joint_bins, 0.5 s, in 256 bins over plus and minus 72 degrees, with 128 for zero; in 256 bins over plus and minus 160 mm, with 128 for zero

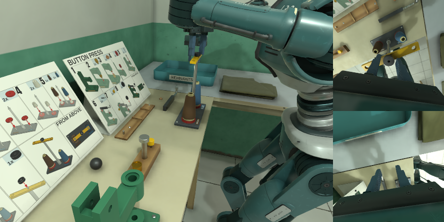R joints 113 74 -118 104 -85 83 -62, 420 -399 180, 0 0 -100, -100 -1 0, 39. L joints 98 -6 -81 84 -82 99 -126, 367 -118 277, 0 0 -100, -61 -79 0, 40. Torso joints 415. Base. Camera 236 730 445, 25 -86 -45, -96 -29 3

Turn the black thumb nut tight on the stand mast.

128 128 128 128 128 128 128 89 132 128 124 128 132 124 227 93 128 128 128 128
